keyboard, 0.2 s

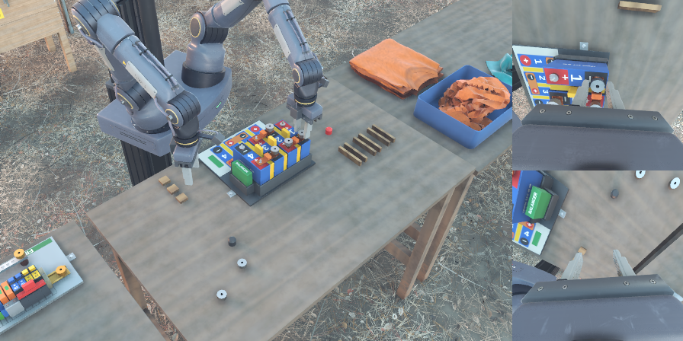R -176 998 951, 1 100 0, -17 0 -99, 57. L 147 1060 1192, 0 100 0, 64 0 -77, 32. Base. Camera 1213, 0 72 69, 100 0 0

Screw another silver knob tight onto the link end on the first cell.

L> x32
